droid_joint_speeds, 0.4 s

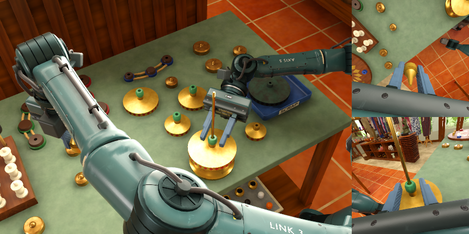R joints 32 35 -45 89 -62 60 -80, 441 -36 97, -7 96 -26, 100 7 0, 38. L joints 113 25 -112 55 114 -93 123, 592 224 295, -1 0 -100, -99 -11 1, 27. Torso joints 379. Base. Camera 195 504 891, 35 -54 -77, -87 -49 -5

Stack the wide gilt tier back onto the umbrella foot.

[0.00, 0.11, 0.08, 0.02, 0.09, 0.10, -0.01, 0.65, 0.00, 0.00, 0.00, 0.00, 0.00, 0.00, 0.00, 1.00, 0.000, 0.000, 0.000, 0.000]
